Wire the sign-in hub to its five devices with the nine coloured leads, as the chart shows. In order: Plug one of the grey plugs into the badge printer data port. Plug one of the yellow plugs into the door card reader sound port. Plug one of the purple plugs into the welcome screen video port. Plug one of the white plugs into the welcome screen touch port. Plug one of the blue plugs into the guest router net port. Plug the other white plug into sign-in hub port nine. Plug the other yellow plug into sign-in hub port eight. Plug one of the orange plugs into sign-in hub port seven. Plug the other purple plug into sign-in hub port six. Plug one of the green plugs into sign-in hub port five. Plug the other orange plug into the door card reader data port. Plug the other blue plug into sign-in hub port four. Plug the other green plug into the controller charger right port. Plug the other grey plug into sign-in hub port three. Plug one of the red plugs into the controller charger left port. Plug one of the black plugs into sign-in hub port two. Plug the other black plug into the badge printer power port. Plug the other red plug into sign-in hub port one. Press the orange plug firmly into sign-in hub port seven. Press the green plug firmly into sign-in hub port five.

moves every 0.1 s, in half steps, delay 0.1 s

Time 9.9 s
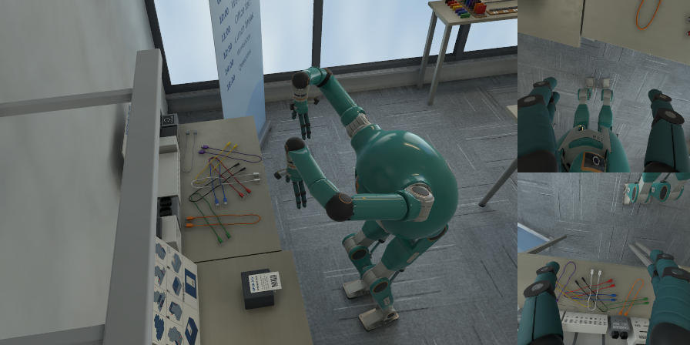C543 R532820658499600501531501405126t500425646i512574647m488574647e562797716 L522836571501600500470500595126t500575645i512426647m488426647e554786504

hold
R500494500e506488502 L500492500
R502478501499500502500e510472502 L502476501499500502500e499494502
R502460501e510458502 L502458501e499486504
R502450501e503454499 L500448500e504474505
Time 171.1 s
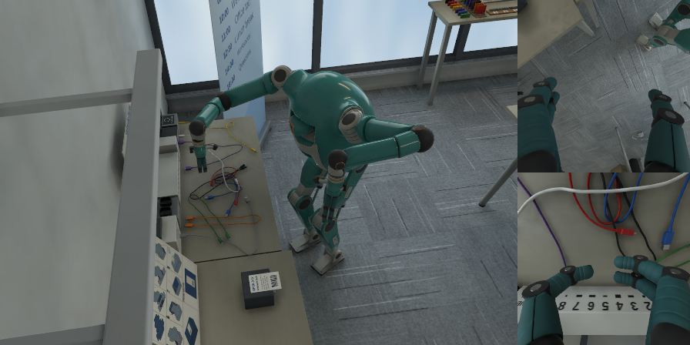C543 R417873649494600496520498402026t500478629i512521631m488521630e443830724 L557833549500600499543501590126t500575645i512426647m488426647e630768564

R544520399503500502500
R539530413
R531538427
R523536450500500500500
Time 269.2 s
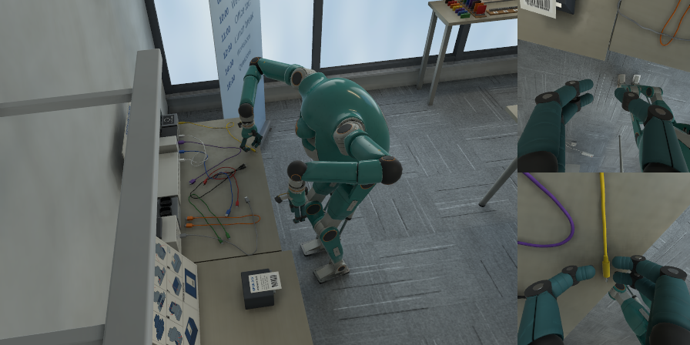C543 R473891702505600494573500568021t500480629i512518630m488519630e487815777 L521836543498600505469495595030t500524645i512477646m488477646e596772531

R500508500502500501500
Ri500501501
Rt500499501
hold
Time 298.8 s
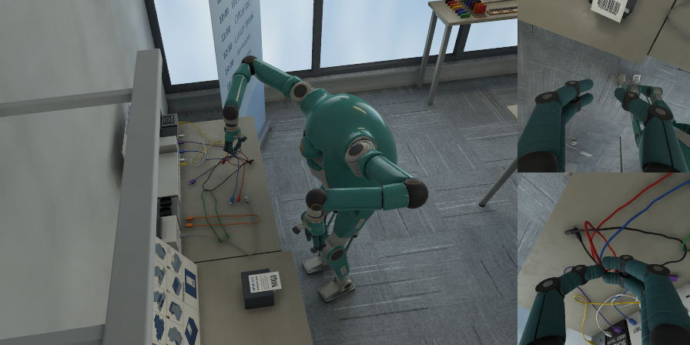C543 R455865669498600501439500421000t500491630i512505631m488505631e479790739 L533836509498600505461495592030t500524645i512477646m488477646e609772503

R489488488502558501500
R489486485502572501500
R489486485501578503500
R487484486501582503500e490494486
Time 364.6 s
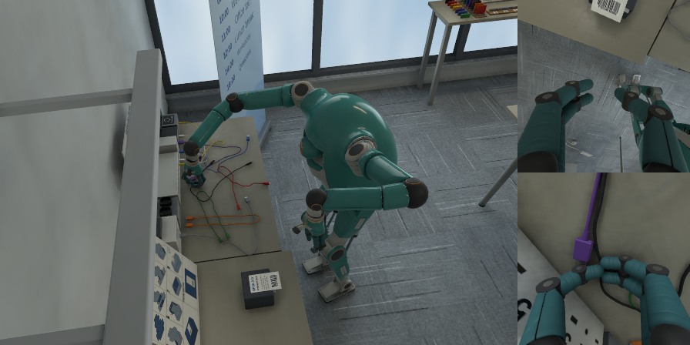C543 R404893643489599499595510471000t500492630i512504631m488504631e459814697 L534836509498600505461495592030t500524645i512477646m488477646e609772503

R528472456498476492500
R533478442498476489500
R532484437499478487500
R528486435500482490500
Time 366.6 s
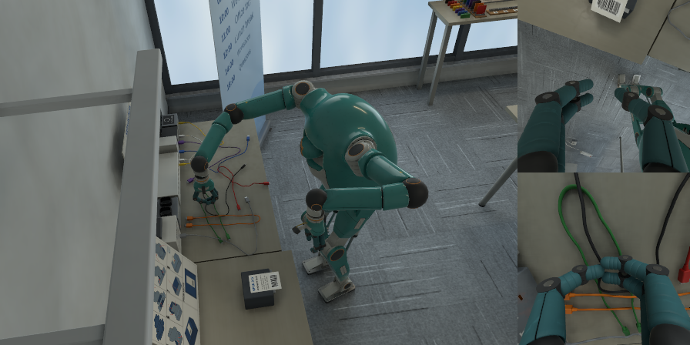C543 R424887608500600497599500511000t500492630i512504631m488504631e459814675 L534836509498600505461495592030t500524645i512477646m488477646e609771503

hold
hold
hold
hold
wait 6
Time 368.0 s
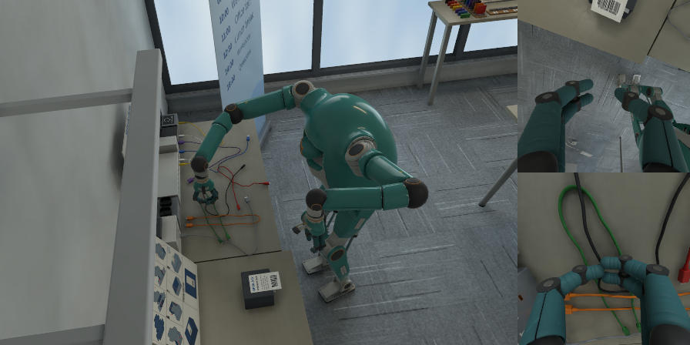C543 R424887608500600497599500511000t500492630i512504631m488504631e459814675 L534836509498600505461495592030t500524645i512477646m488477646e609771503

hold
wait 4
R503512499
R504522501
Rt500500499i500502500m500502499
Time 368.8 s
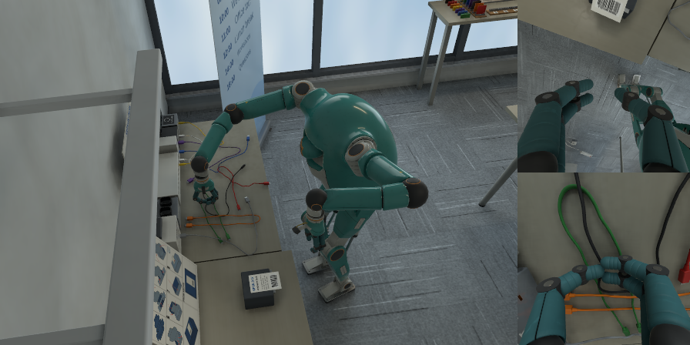C543 R424888608500600497599500511000t500492630i512504631m488504631e459814675 L534836509498600505461495592030t500524645i512477646m488477646e609771503

R500504500t500493499i500509500m500509499
Rt500489500i500513500m500513500
Ri500512500
Rt500494500i500507500m500507500
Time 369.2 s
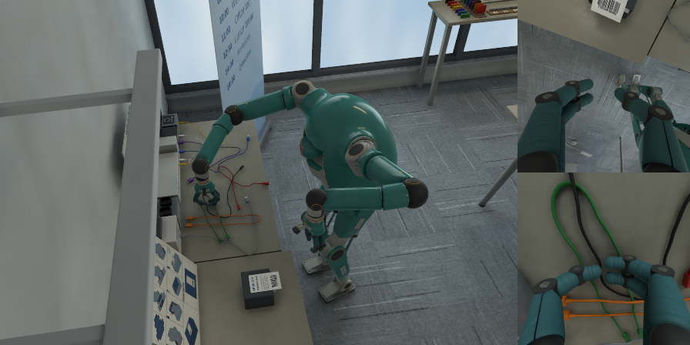C543 R425890608500600497599500511008t500486629i512511630m488511630e459815675 L534836509498600505461495592030t500524645i512477646m488477646e609771503

hold
hold
hold
hold
hold
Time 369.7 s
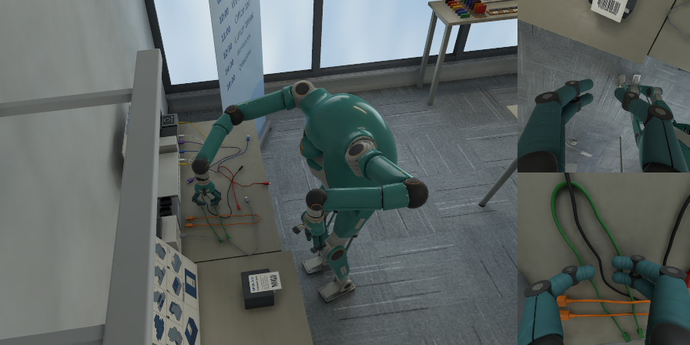C543 R425890608500600497599500511020t500481629i512518631m488518630e459815675 L534836509498600505461495592030t500524645i512477646m488477646e609771503

hold
R500496500
R499472502
R496446509
R488446538
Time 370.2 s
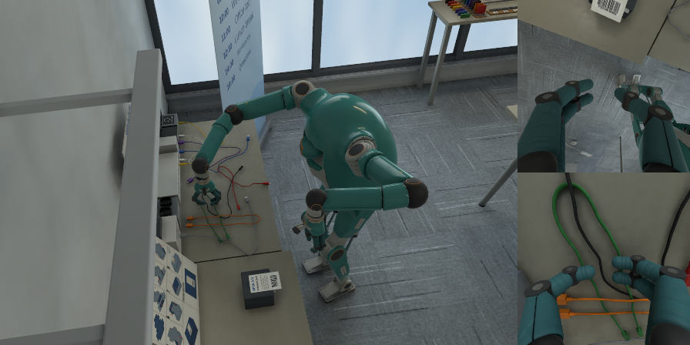C543 R425888608500600497599500511021t500480629i512518631m488518630e459814676 L533836509498600505461495592030t500524645i512477646m488477646e609772503

R481462570
R474480589501498498500e496478573
R473494595501496498500e500482573
R472500597
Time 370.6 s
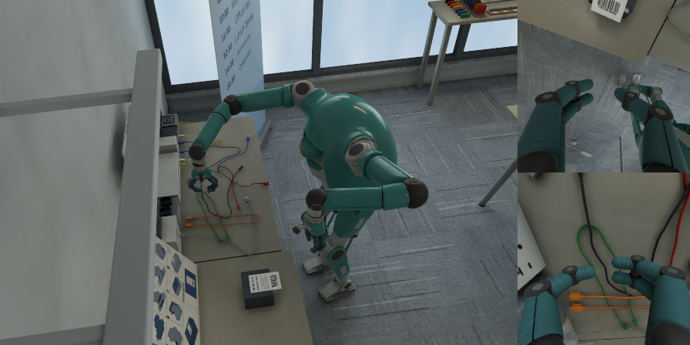C543 R421879621500600497599500511021t500480629i512518631m488518630e457808688 L533836509498600505461495592030t500524645i512477646m488477646e609771503

R471500594501498498500
R473498584
R479500573502498501500
R485500553
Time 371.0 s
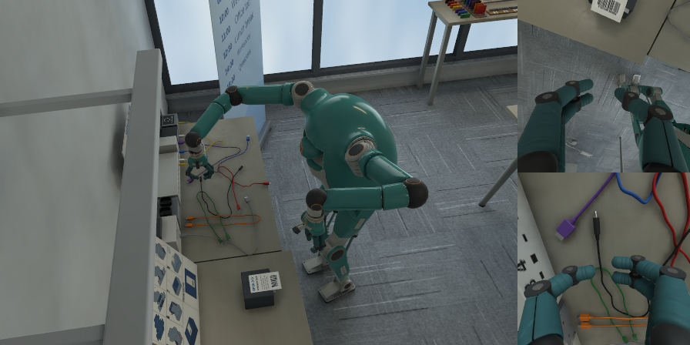C543 R415879642501600498599500513021t500480629i512518631m488518630e459807702 L534836509498600505461495592030t500524645i512477646m488477646e609772503

R489500536
R495500518
hold
hold
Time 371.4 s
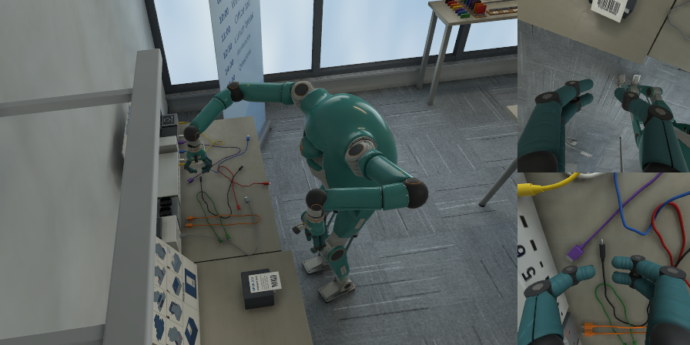C543 R412879651500600498599500514021t500480629i512518631m488518630e461806708 L534836509498600505461495592030t500524645i512477646m488477646e609772503

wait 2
R497520498501486503500t500501500i500499500m500499500
R493542495501472506500
R495552497501470506500
R495548497498474506500e500516493
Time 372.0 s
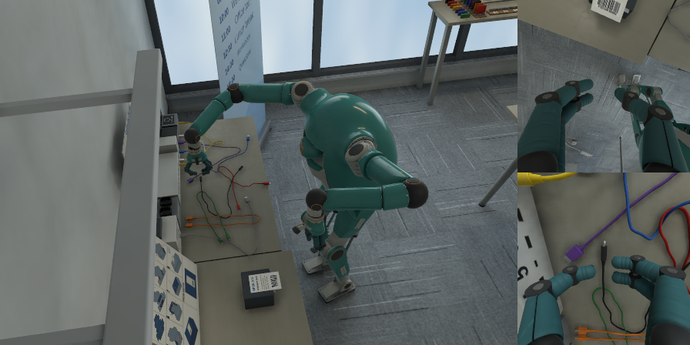C543 R411883650498600499597502524019t500481629i512518630m488518630e461808707 L534836509498600505461495592030t500524645i512477646m488477646e609772503

R498542499499484504500
R499532497
R500522500
hold
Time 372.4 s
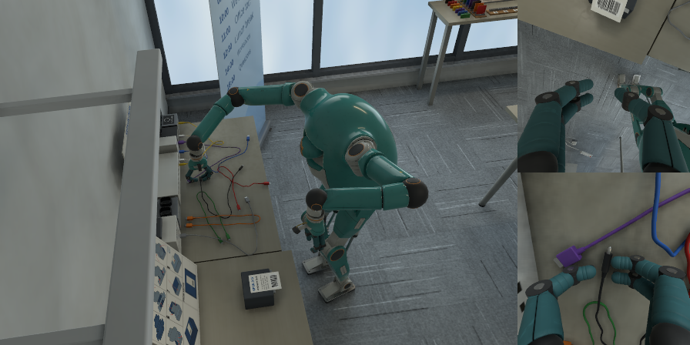C543 R411893649495600498593505536019t500481629i512517630m488517630e461812705 L534836509498600505461495592030t500524645i512477646m488477646e609771503

hold
Rt500504500i500496500m500497500
Rt500505500i500495500m500496500
Rm500496500
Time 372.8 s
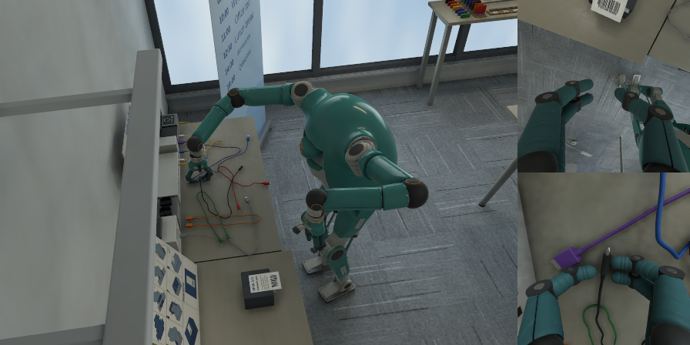C543 R411893649495600498593505536017t500482629i512516630m488517630e461812705 L534836509498600505461495592030t500524645i512477646m488477646e609771503

Rt500503500i500495500m500496501
Rt500503500i500495500m500496501
Rt500498500i500501501m500496501
Ri500502500m500495500
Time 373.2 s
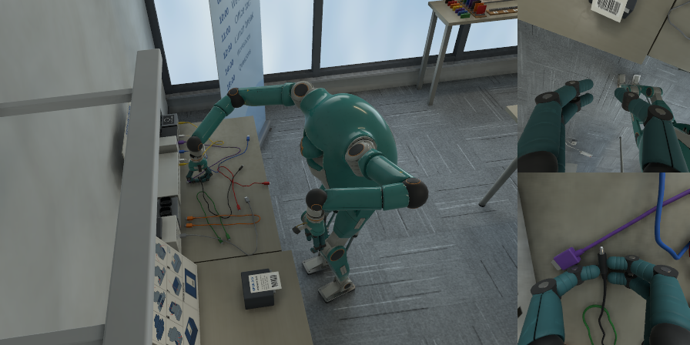C543 R411893650495600498593505536007t500487630i512511630m488511630e461812705 L534836509498600505461495592030t500524645i512477646m488477646e609771503

Rm500495500
Rm500495500
Rt500503499i500498500m500500499
Rt500506498i500496499m500499499
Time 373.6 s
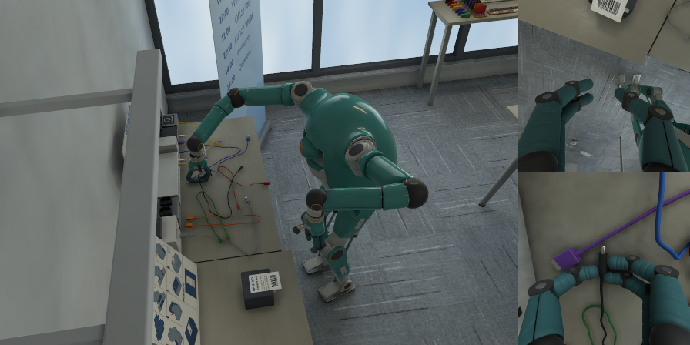C543 R411893650495600498593505536008t500484630i512512630m488506630e461812705 L534836509498600505461495592030t500524645i512477646m488477646e609772503

Rt500508496i500494498m500498498
Rt500508496m500496497
Ri500494498m500495498
hold
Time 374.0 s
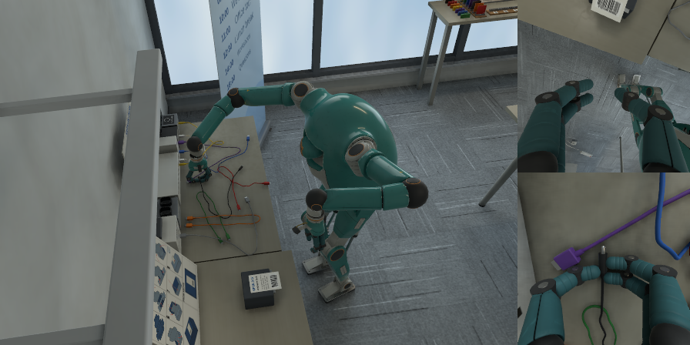C543 R411893650495600498593505536004t500487629i512511630m488507630e461812705 L534836509498600505461495592030t500524645i512477646m488477646e609772503

hold
hold
hold
R506476502499504494500
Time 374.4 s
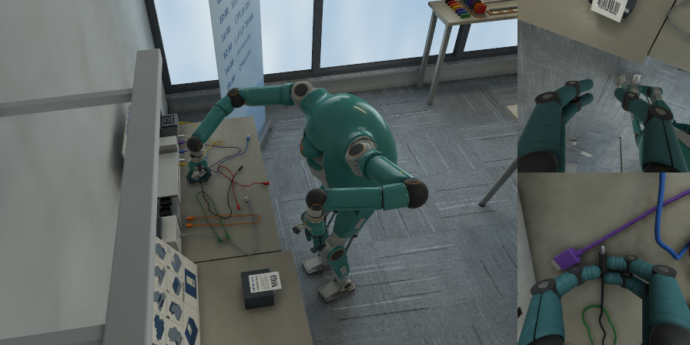C543 R411893650495600498593505536004t500487629i512510630m488507630e461812705 L534836509498600505461495592030t500524645i512477646m488477646e609771503

R519450504500512490500
R546436510500524493500
R575440515502534497500
R592456518501542498500
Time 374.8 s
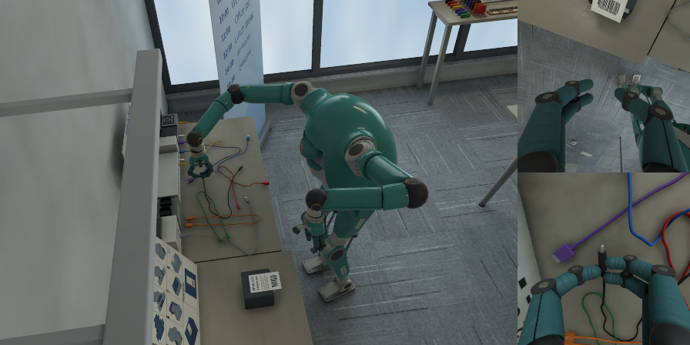C543 R416885651500600498596501527003t500488629i512510630m488507630e461808709 L533836509498600505461495592030t500524645i512477646m488477646e609771503

R603472513500546500500e522468556
R606490505502548501500e518476541
R607502496502550501500
R608516492500550500500
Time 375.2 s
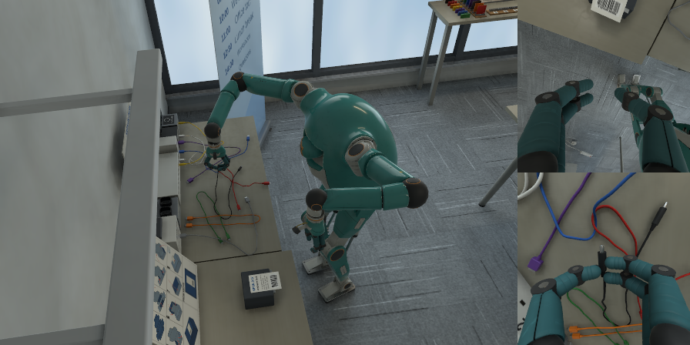C543 R438878653499600498600501493004t500488629i512510630m488507631e466801722 L534836509498600505461495592030t500524645i512477646m488477646e609772503

R603524489500550500500
R585542486501544498500
R563556483500536500500
R538554487500522500500
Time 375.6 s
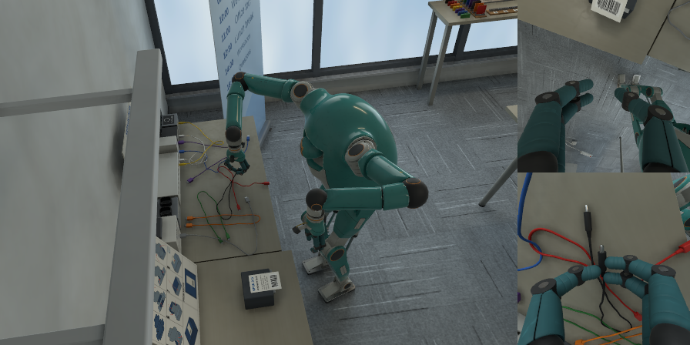C543 R459884651499600499591501459004t500488629i512510630m488507631e467804723 L534836509498600505461495592030t500524645i512477646m488477646e609772503

R515540496
R503522499
hold
hold
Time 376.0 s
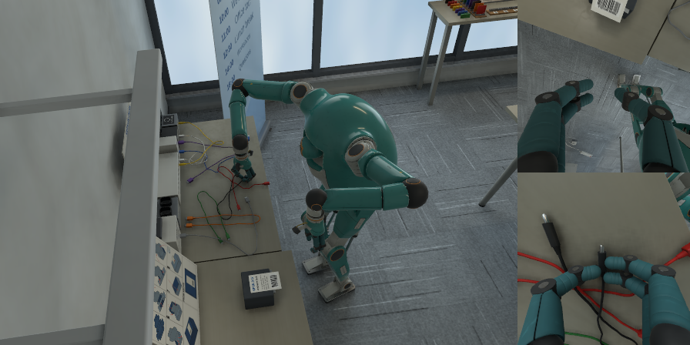C543 R464893649499600499587500450004t500488629i512510630m488507631e467810721 L533836509498600505461495592030t500524645i512477646m488477646e609772503

R500502500t500507496i500494497m500494497
R500504500t500504498i500498498m500498498
Rt500498500i500504500m500506500
R500500500t500493501i500508500m500511500
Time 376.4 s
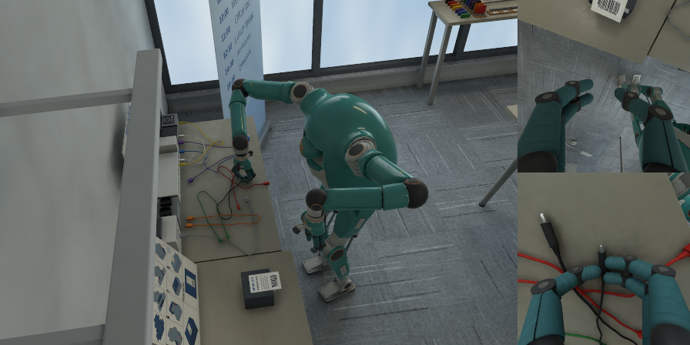C543 R464893649499600499587500450004t500488629i512510630m488507630e467811721 L534836509498600505461495592030t500524645i512477646m488477646e609772503

R500492500t500492502i500509501m500512501
R500480500t500494500m500507500
R507458500t500498500i500503500m500503500
R512440501
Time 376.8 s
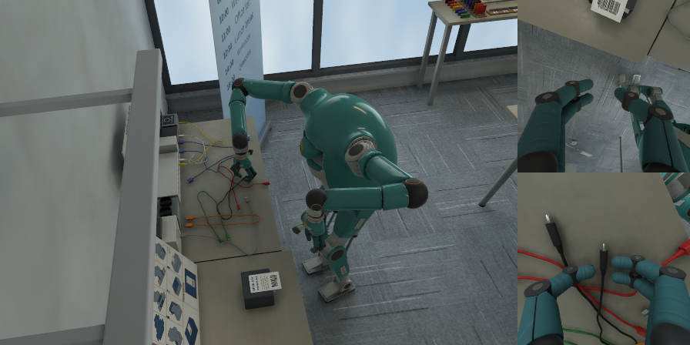C543 R465890649499600499587500450021t500480630i512519631m488518631e467810721 L533836509498600505461495592030t500524645i512477646m488477646e609772503

R504430501
R494430498
R490442498e501462503
R492460497
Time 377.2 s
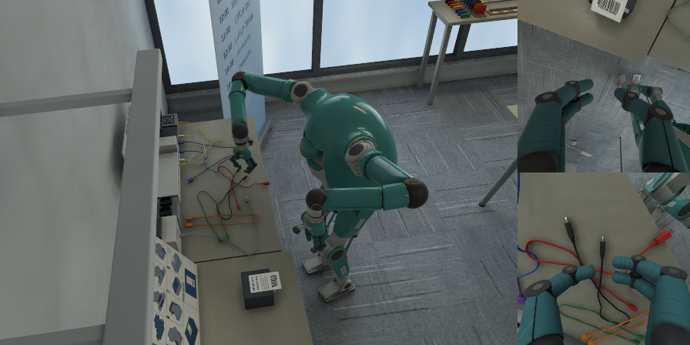C543 R465875649499600498587500450021t500480630i512519630m488518631e467802723 L534836509498600505461495592030t500524645i512477646m488477646e609772503

R496478499
hold
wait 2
Rt500498502i500502502m500502502
Rt500487511i500513511m500514511
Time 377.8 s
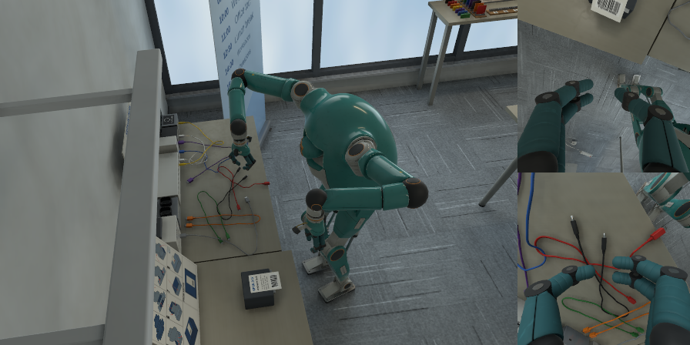C543 R464871649499600499587500450021t500480630i512519630m488518631e467798724 L534836509498600505461495592030t500524645i512477646m488477646e609771503

Rt500467517i500533517m500534517
Rt500456514i500542514m500542514
Rt500462505i500537505m500536505
Rt500478499
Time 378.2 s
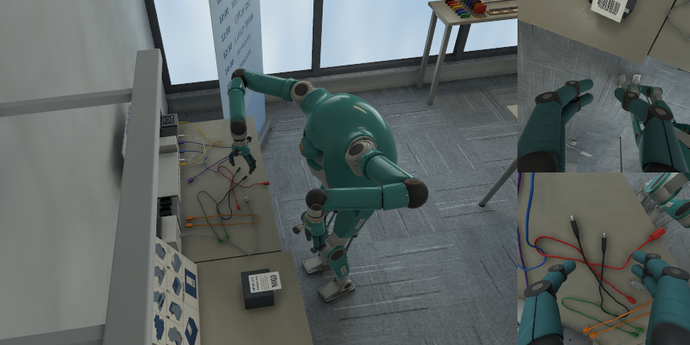C543 R464871649499600499587500450097t500442648i512556649m488556649e467798723 L533836509498600505461495592030t500524645i512477646m488477646e609771503

Rt500489497i500513498m500513498
hold
Rt500497499
Rt500508500i500493500m500493500
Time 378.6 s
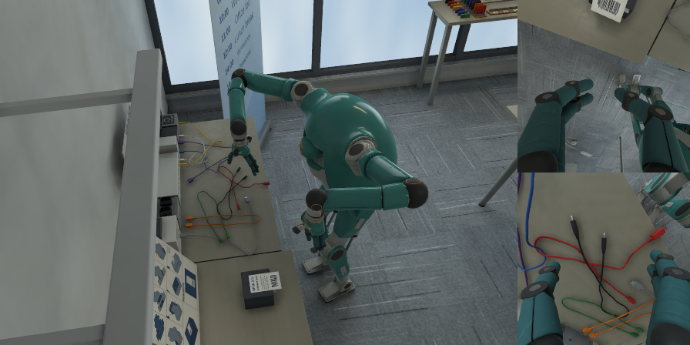C543 R464871649499600499587500450126t500426646i512574647m488574647e467798723 L534836509498600505461495592030t500524645i512477646m488477646e609771503

R500498500497500501500t500514500i500488500m500488500
R500498500496500502500i500489500m500489500
Rt500508499i500490499m500490499
Rt500505500i500489500m500490500
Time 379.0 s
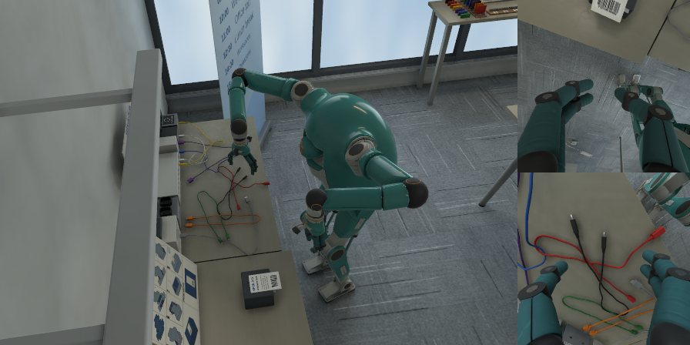C543 R464871649498600497587500450106t500439646i512562647m488561647e468798724 L534836509498600505461495592030t500524645i512477646m488477646e609771503

Rt500505500i500489500m500489500
Rt500505500i500488500m500488500
Rt500507500i500488500m500489500 B501500502
Rt500507500i500488500m500489500 B507501512
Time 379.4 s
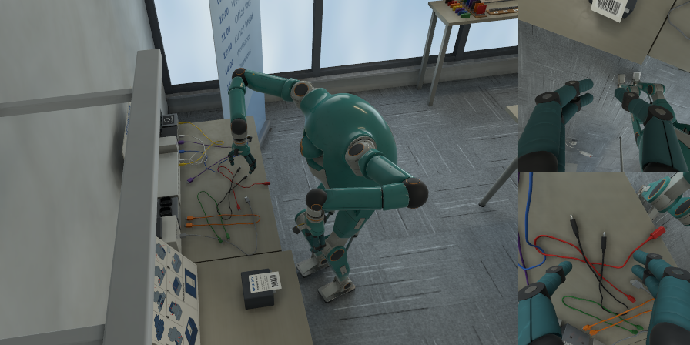C543 R464871649498600497587500450085t500445646i512548647m488548647e468798724 L534836509498600505461495592030t500524645i512477646m488477646e609771503

Rt500508500i500488500m500488500 B516504529
Rt500508500i500488500m500488500 B526507546
Rt500509500i500488500m500488500 B532509557
Rt500509500i500488500m500488500 B534510559
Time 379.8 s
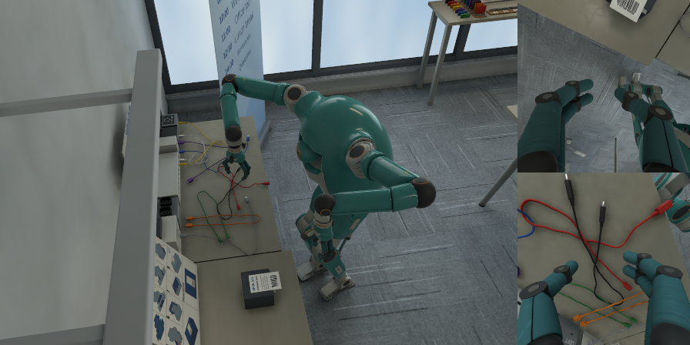C543 R457871632498600497591500460062t500455646i512533647m488534647e456798712 L540836500497600504452495587030t500524645i512477646m488477646e615771502

Rt500511500i500495500m500493500 B530509554
Rt500512500i500494500m500494500 B523507542
Rt500512500m500496500 B513503524
Rt500502500i500498500m500498500
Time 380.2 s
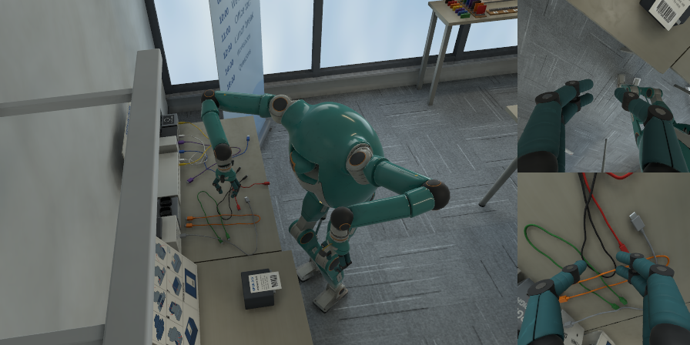C543 R449871606499600497596500473039t500468646i512524647m488524647e435798682 L551836487497600504439494579030t500524645i512477646m488477646e625771501

Rt500504499i500495499m500495499
Ri500499500m500499500
Rt500507499i500496499m500496499
Rt500502500i500501500m500501500
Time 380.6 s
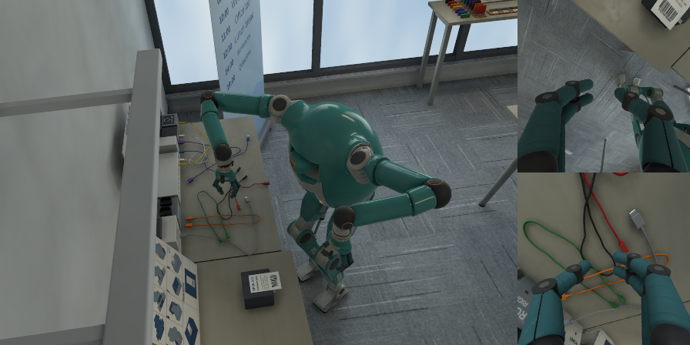C543 R450871606499600497597500474031t500473645i512521646m488521647e434798680 L552836488497600504439495579030t500524645i512477646m488477646e626771501

Rt500501500i500499500m500499500
Rt500501500i500502500m500502500
hold
hold
R475492490500514500500
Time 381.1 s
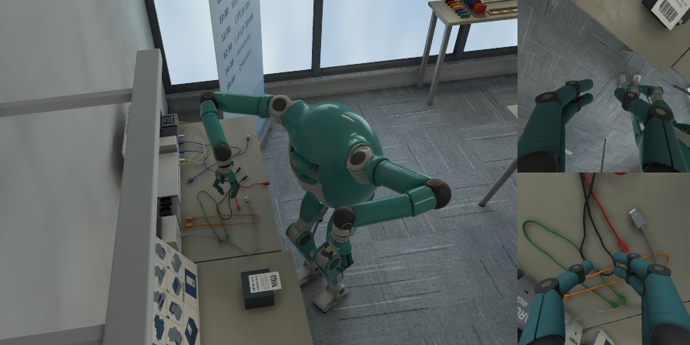C543 R449871606499600497597500474028t500476645i512521646m488521646e434798680 L552836488497600504439495579030t500524645i512477646m488477646e626771501

R448486481500532500500
R431486474499548502500
R425490472501562503500
R420496471501572503500
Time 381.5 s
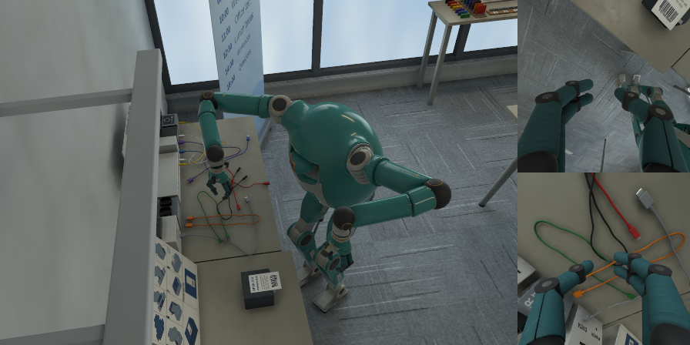C543 R440869602498600497589500454029t500476645i512522646m488522646e433798678 L552836488497600504439495579030t500524645i512477646m488477646e626771501

R420502471501574503500
R420510471501576503500
R425520472501574503500e494512459
R434530476501564503500
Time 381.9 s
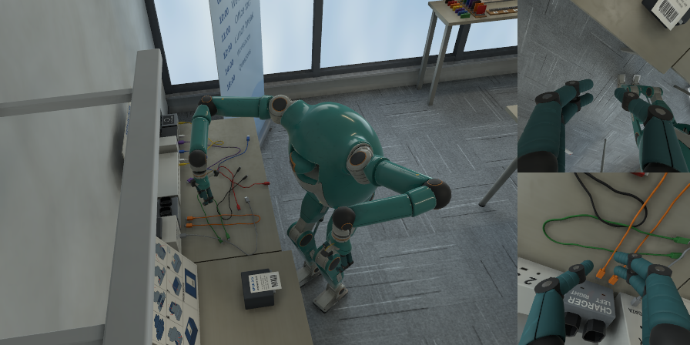C543 R422869596497600499550500413029t500476645i512522646m488522646e432800671 L552836488497600504439495579030t500524645i512477646m488477646e626771501

R443538480501552503500
R457536485501536503500
R472526491501520503500
R486514495
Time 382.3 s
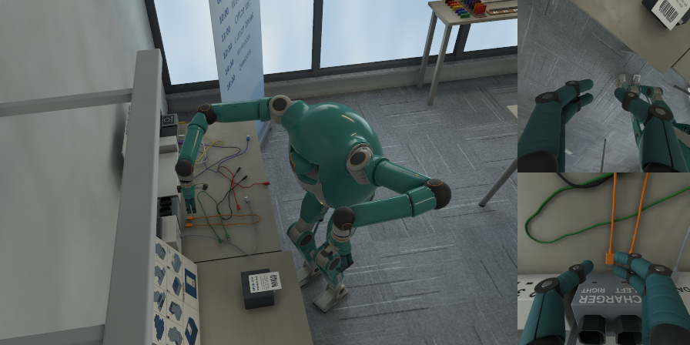C543 R409876592497600501512501401029t500476645i512522646m488522646e431805663 L552836488497600504439495579030t500524645i512477646m488477646e626771501

R497506498499502502500
hold
hold
hold
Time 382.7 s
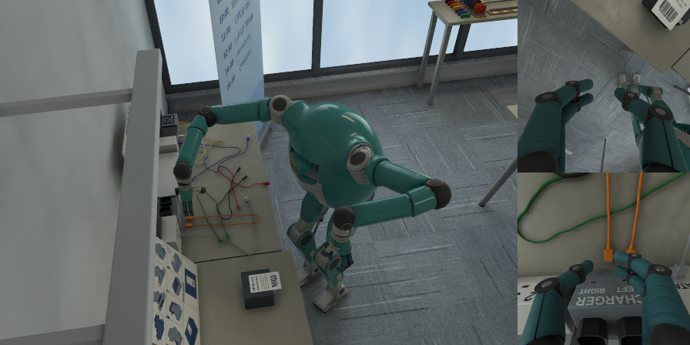C543 R407878591496600500508501400029t500476645i512522646m488522646e431806662 L552836488497600504439495579030t500524645i512477646m488477646e626771501

R502528494500504500500
R504554488500506500500
R502558490502504501500
R501544496
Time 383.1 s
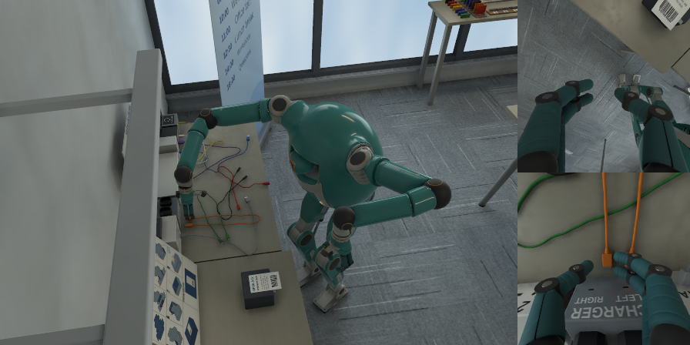C543 R408884590496600501506501400029t500476645i512522646m488522646e431809660 L552836488497600504439495579030t500524645i512477646m488477646e626771501

R500524500
Rt500500501i500500501
hold
hold
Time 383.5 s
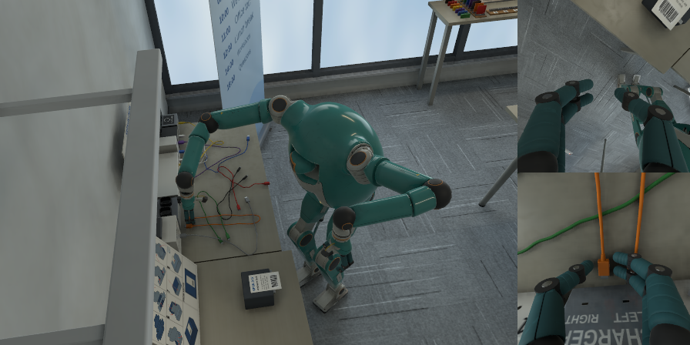C543 R408889589495600500505501400028t500476645i512521646m488522646e432812658 L552836488497600504439495579030t500524645i512477646m488477646e626771501

Ri500502502m500501501
hold
R501506503
Ri500503502
R499504502t500505499i500498501m500496500
Rt500506500i500496501m500495500
Ri500496500m500495500
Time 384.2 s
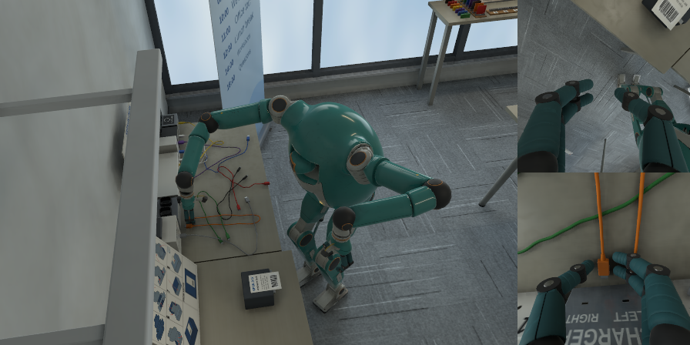C543 R408889589496600500505501400024t500479645i512520646m488520647e432812658 L552836488497600504439495579030t500524645i512477646m488477646e626772501

Rt500505500i500495500m500495500
Rt500505500i500495500m500495500
Rt500506500m500495500
Rt500500499i500496501m500499500
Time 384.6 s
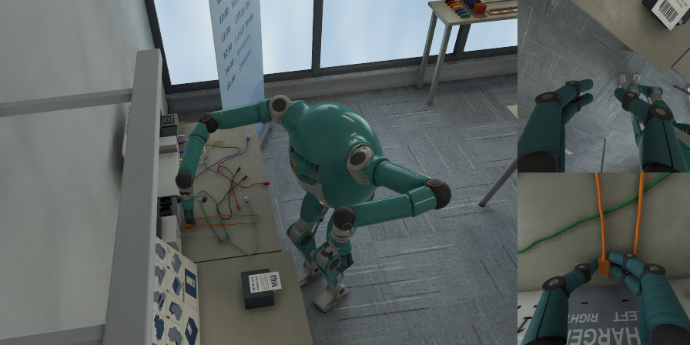C543 R408889589495600500505501400014t500484646i512515646m488515647e432812658 L552836488497600504439495579030t500524645i512477646m488477646e626771501

Rt500499499i500495500
Rt500505498i500499499m500496498
Rt500510497i500498498m500494497
Rt500512496i500495498m500491497
